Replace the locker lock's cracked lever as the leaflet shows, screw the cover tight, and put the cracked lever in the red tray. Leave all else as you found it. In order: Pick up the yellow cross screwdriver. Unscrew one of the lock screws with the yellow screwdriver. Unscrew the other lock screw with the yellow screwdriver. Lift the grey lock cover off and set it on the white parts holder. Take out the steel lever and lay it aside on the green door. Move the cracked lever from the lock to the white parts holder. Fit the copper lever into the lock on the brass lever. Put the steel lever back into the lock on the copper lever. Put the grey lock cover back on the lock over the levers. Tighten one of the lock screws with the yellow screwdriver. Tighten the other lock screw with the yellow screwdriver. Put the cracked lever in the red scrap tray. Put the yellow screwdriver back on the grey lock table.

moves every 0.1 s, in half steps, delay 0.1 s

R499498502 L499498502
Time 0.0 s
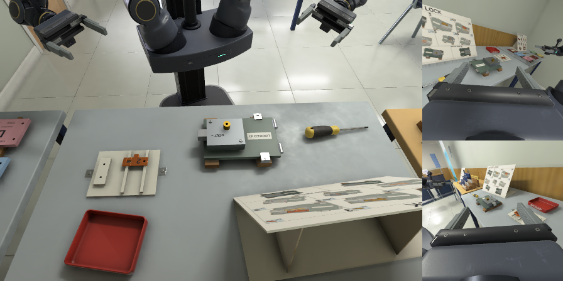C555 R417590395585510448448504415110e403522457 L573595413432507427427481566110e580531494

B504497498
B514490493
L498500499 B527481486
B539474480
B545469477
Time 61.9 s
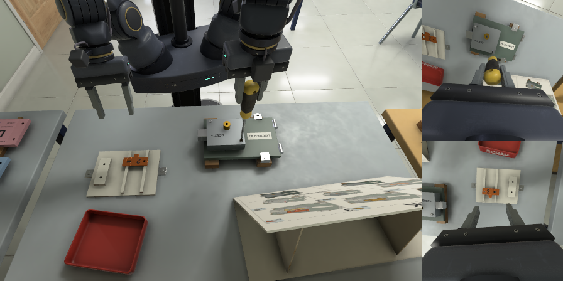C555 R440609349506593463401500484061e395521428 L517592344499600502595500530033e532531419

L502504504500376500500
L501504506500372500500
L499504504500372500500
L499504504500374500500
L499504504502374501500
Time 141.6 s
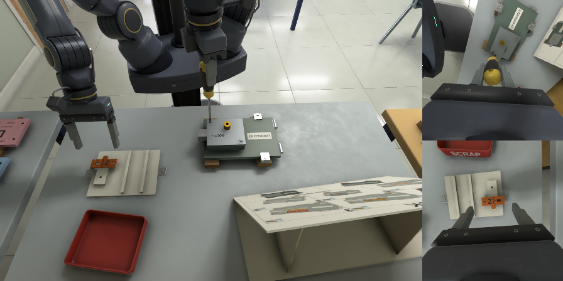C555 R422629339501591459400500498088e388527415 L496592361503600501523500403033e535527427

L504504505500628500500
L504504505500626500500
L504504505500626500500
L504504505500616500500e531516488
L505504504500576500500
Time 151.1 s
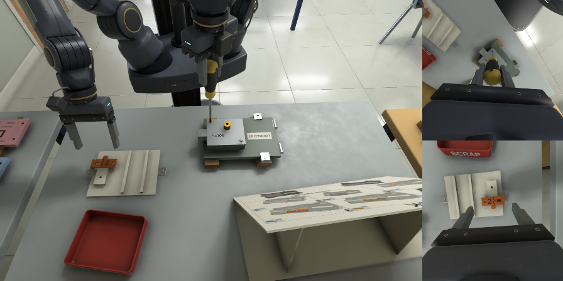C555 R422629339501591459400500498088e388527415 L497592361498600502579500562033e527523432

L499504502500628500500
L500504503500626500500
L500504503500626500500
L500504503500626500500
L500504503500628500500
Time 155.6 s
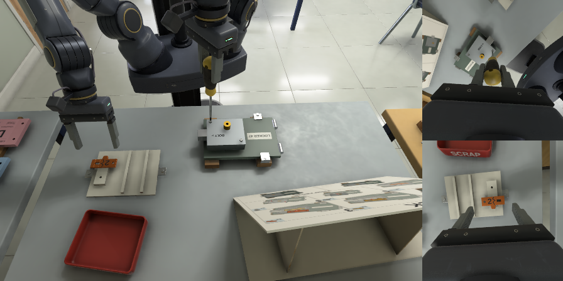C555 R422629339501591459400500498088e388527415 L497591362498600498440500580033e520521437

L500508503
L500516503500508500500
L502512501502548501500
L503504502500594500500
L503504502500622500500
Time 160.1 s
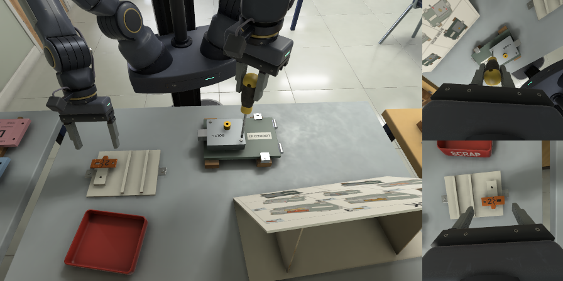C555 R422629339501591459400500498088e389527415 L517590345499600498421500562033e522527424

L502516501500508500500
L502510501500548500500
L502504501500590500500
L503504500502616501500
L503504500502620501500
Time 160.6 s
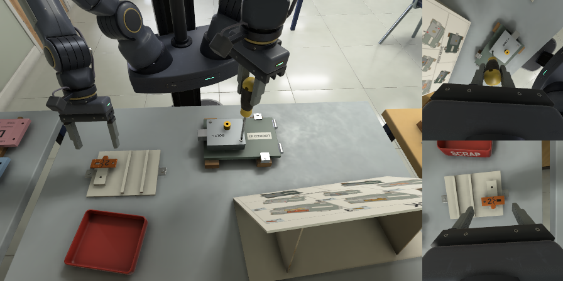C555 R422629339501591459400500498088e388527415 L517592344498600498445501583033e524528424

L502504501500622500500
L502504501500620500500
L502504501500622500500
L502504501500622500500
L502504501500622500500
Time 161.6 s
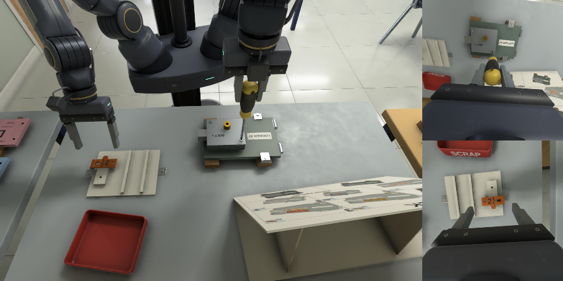C555 R422629339501591459400500498088e388527415 L517592344500600503600500492033e534532418

L500504503499622502500
L499504504499620502500
L499504504500622500500
L499504504500620500500
L502504504499620502500
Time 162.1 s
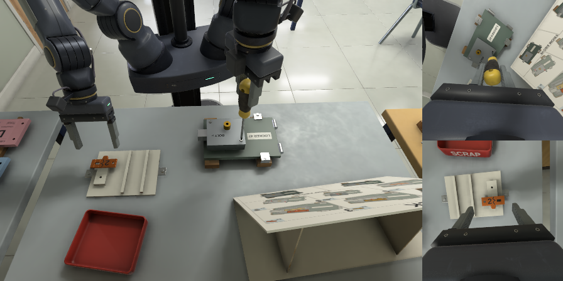C555 R422629339501591459400500498088e388527415 L517592344503600502540500408033e538534418

L502504504499620502500
L502504504500620500500
L500504503500620500500
L502504504500622500500e531514498
L502504504499614502500
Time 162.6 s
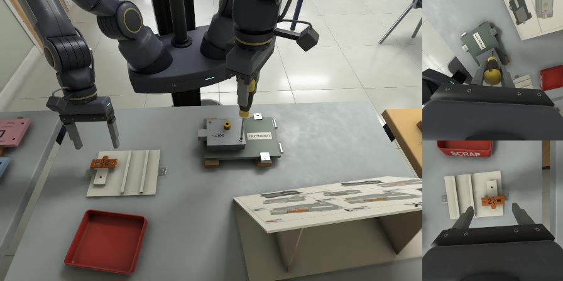C555 R422629339501591459400500498088e388527415 L517592344503600499448500415033e543535418

L502504504499576502500
hold
L500504503500506500500
hold
hold
L500496503500492500500
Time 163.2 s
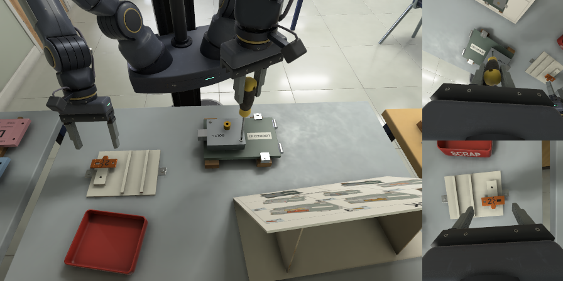C555 R422629339501591459400500498088e388527415 L517592345501600497411500454033e548537418

L500488503500478500500
L499486502500440500500
L499492502500402500500
L498496499500382500500
L500498500500378500500
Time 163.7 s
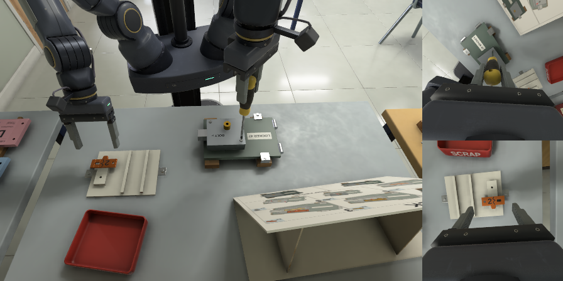C555 R422629339501591459400500498088e389527415 L517590344503600498445500417033e545535418

L500498500500380500500
L500498500500380500500
L500498500500376500500
L502500501500378500500
L502498501500378500500
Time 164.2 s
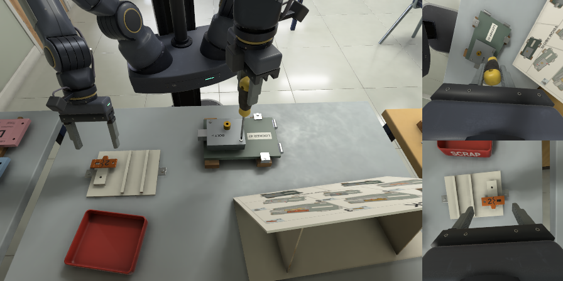C555 R422629339501591459400500498088e389527415 L516590344502600501548500412033e539534418

L504498501500376500500
L504498501500376500500
L503498502500378500500
L503498502500380500500
L503498502500378500500
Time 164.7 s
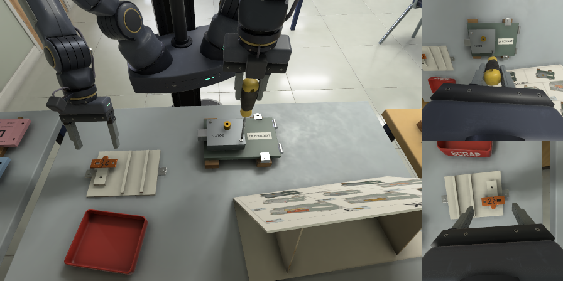C555 R422629339501591459400500498088e389527415 L517590344500600503600500502033e534532418

L502498504500376500500
L502498504500380500500
L502498504500380500500
L502498504500378500500
L501498506500378500500
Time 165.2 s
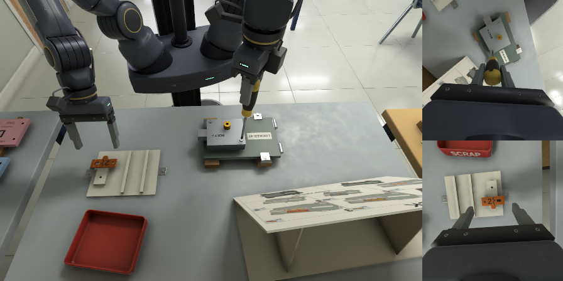C555 R422629339501591459400500498088e389527415 L518590344497600501544500590033e530530421

L501498506500378500500
L501498506500376500500
L501500506498384499500
L500506503498426499500
L500514503500480500500e502502497
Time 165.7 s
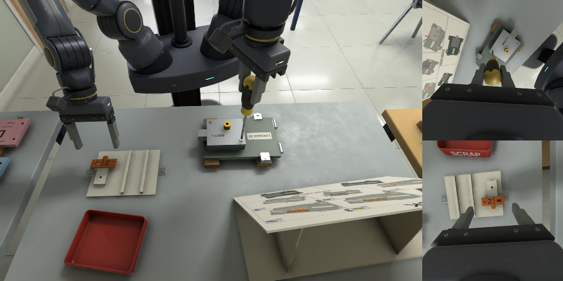C555 R422629339501591459400500498088e389527415 L518591344498600498444500583033e524528424

L502512501500544500500e517506490
L503504502500594500500
L503504500500620500500
L503504500500626500500
L503504500500624500500
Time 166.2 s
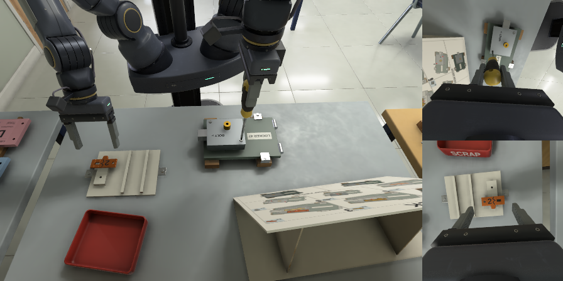C555 R422629339501591459400500498088e388527415 L517592344497600499491500600033e528529423

L502504501500626500500
L500504500500626500500
L500504500500624500500
L500504500500626500500
L499504502500626500500
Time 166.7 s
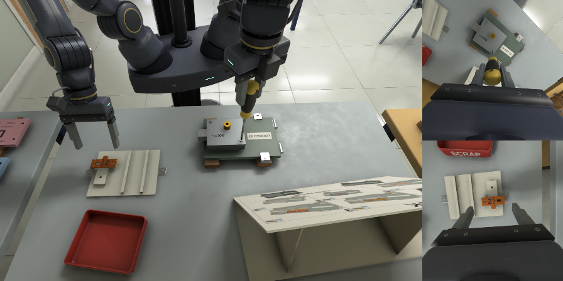C555 R422629339501591459400500498088e388527415 L517592344498600503590500543033e532532419

L500504503500626500500
L500504503499626502500
L500504503499626502500
L500504503499628502500
L499504504500626500500
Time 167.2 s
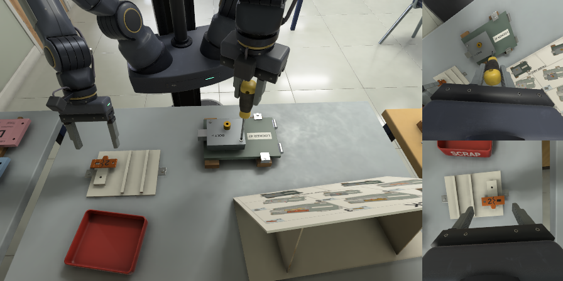C555 R422629339501591459400500498088e388527415 L517592344502600503579500438033e537533418

L499504504499626502500
L499504504499626502500
L502504504499626502500
L502504504500626500500
L502504504500624500500
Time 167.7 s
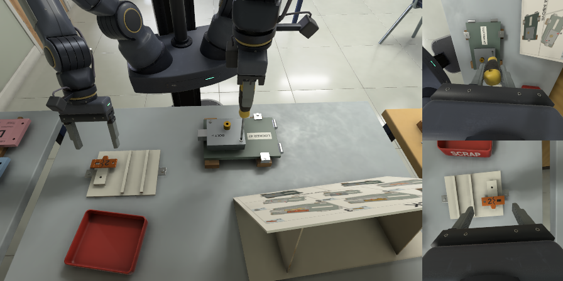C555 R422629339501591459400500498088e388527415 L517592344503600499480500402033e542535418

L502504504500628500500
L502504504502620501500
L502504504502580501500
hold
hold
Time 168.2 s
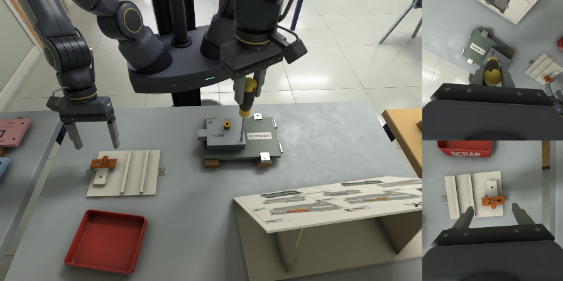C555 R422629339501591459400500498088e388527415 L517592344502600497411500454033e547536418

L500504503500502500500
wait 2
L500496503502494501500
L500488503502478501500
L500486503500440500500e492498497
L499490502500402500500
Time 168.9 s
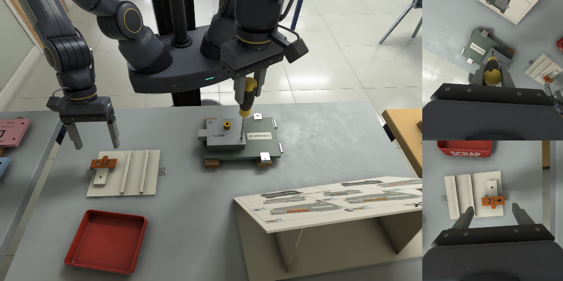C555 R422629339501591459400500498088e388527415 L517591344501600498414500449033e546536418

L500498500500384500500
L500500500500380500500
L500498500498378499500
L500496500500378500500
L500498500500378500500
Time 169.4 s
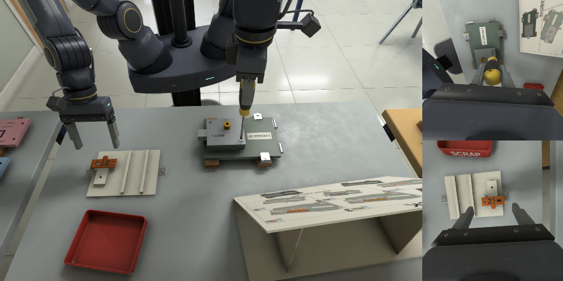C555 R422629339501591459400500498088e388527415 L517591344503600500495500400033e542535418

L502500501500380500500
L503498500500378500500
L504496501500378500500
L503498502500376500500
L503498502500378500500
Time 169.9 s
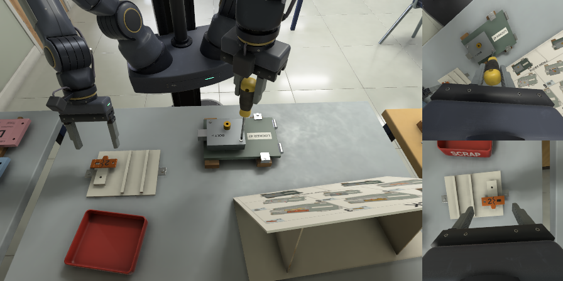C555 R422629339501591459400500498088e388527415 L517590343501600503587500450033e536533418

L503498502500378500500
L503498502500378500500
L502498504500378500500
L502498504500376500500
L502500504500376500500
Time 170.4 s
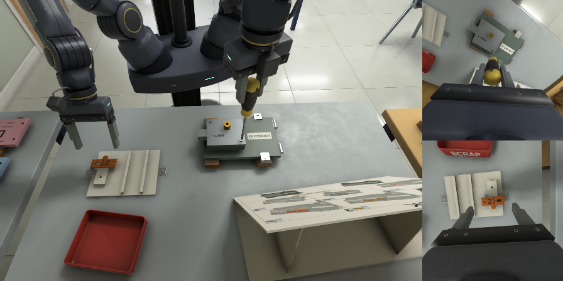C555 R422629339501591459400500498088e388527415 L517590344498600502585500553033e532531420

L502498504500380500500
L504498505500380500500
L501498506500376500500
L501498506500376500500
L499498504500384500500
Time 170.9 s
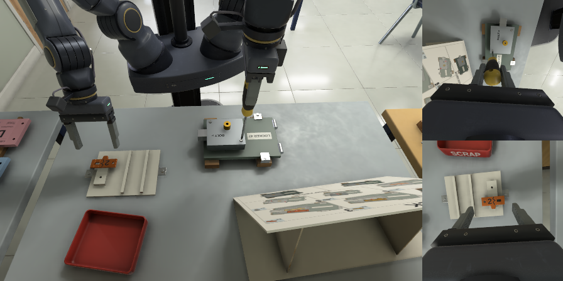C555 R422629339501591459400500498088e388527415 L518591344497600500491500600033e527529422

L500506503500428500500
L500514503500480500500
L502512501498544499500
L502506501500594500500
L503504500500620500500
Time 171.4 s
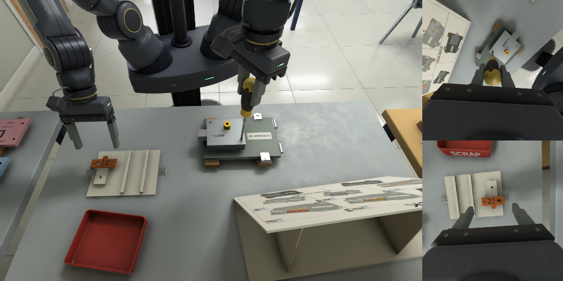C555 R422629339501591459400500498088e388527415 L517592344498600498451500587033e525528424

L503504500500626500500
L503504500500628500500
L502504501500626500500
L502504501500628500500
L500504500500626500500
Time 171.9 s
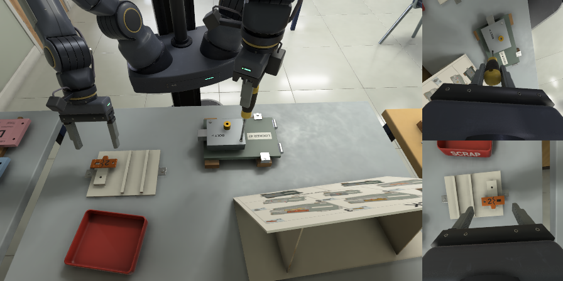C555 R422629339501591459400500498088e388527415 L517592344497600502554500584033e530530420

L500504500500626500500
L500504500500626500500e525514489
L500504503499626502500
L500504503499628502500
L500504503499628502500
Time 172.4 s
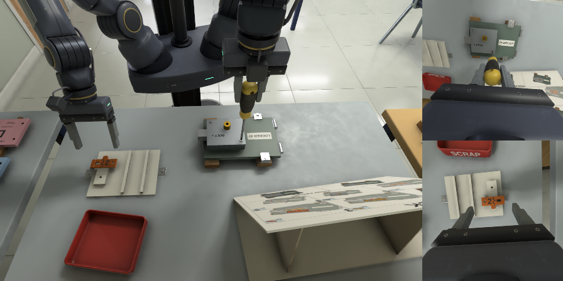C555 R422629339501591459400500498088e388527415 L517592344500600503600500501033e536533418

L499504502500624500500
L500504503500628500500
L499504504499628502500
L501504506499626502500
L501504506499624502500
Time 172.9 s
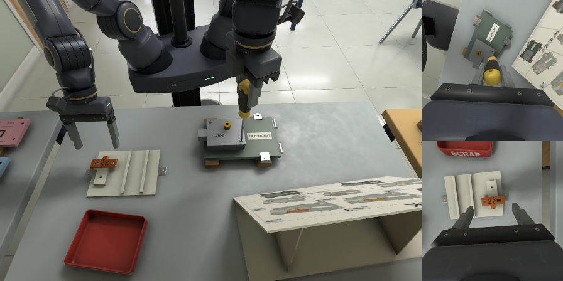C555 R422629339501591459400500498088e388527415 L517592344503600502544500410033e540534418

L502504504502626501500
L502504504502628501500
L502504504500628500500
L504504505500620500500
L502504504502578501500
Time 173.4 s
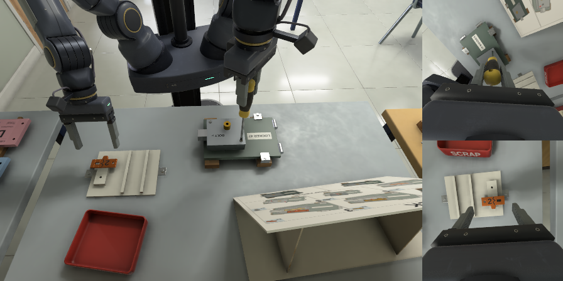C555 R422629339501591459400500498088e388527415 L517592344503600498431500427033e546536418

L503504502502532501500
hold
hold
L500496503500494500500
L500488503500478500500
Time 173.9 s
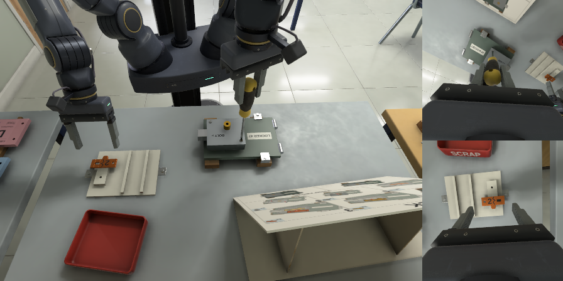C555 R422629339501591459400500498088e388527415 L517592344501600497411500454033e548537418

L500486503500440500500
L499492502500404500500
L497496500500384500500
L498498499500376500500
L500498500500376500500
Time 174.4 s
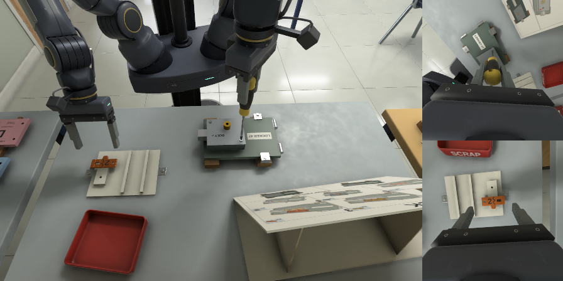C555 R422629339501591459400500498088e388527415 L517591344503600499453500412033e544535418

L502498501500378500500
L502498501500378500500
L503498500501378498500e485502494
L502498501501380498500
L504498501500380500500
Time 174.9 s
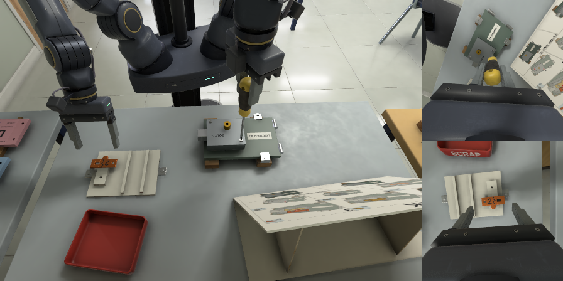C555 R422629339501591459400500498088e388527415 L517590344502600502558500419033e538534418

L503498502500376500500
L503498502500378500500
L502498501500380500500
L503498502498378499500
L503498502498380499500
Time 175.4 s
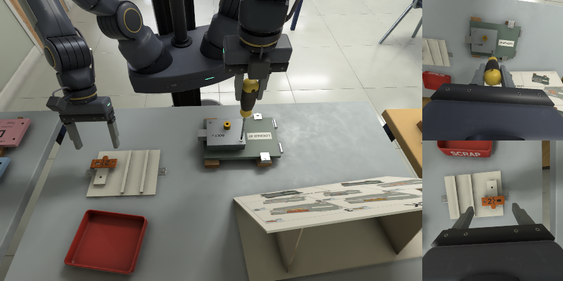C555 R422629339501591459400500498088e388527415 L517591344500600504600500503033e534532418

L502498504500380500500
L501500506500378500500
L502500504500380500500
L501498506500378500500
L501498506500378500500
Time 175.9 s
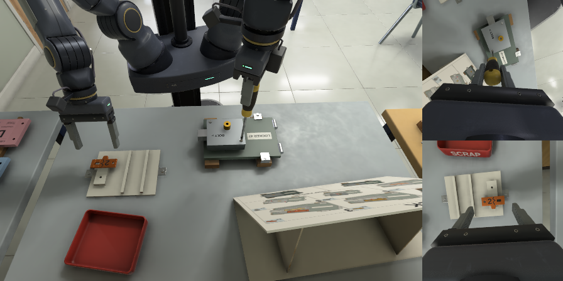C555 R422629339501591459400500498088e388527415 L518591344497600501533500594033e530530421

L501498506498378499500
L500498503498386499500
L500506503500426500500
L500514503500478500500
L503512502500544500500
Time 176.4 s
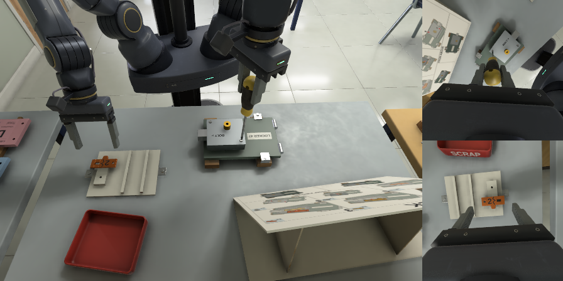C555 R422629339501591459400500498088e388527415 L518591344498600498445500583033e525528424

L503504502500594500500
L503504500500620500500
L503504500500624500500
L502504501500626500500
L502504501500626500500
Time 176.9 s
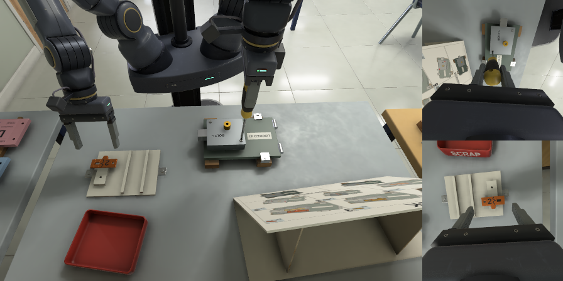C555 R422629339501591459400500498088e388527415 L517592344497600500512500599033e529529422

L500504500500626500500
L500504500500626500500
L500504500500624500500
L500504503500626500500
L500504503500626500500
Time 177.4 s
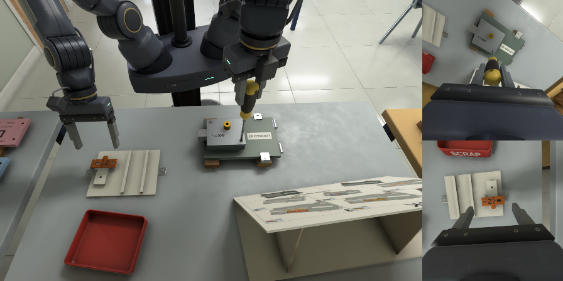C555 R422629339501591459400500498088e388527415 L517592344499600503594500533033e533532419

L500504503499628502500
L500504503500628500500
L500504503500626500500
L500504503500626500500e525512496
L500504503500626500500
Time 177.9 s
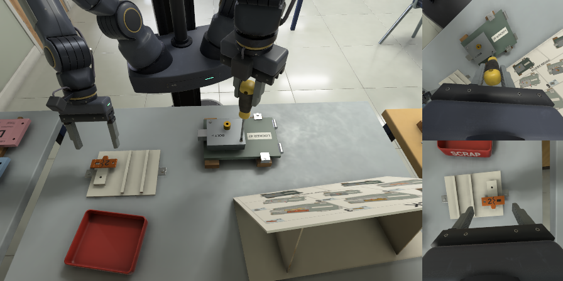C555 R422629339501591459400500498088e388527415 L517592344502600502571500430033e538534418

L501504506499624502500
L501504506499628502500
L502504504500628500500
L502504504500626500500
L502504504502626501500
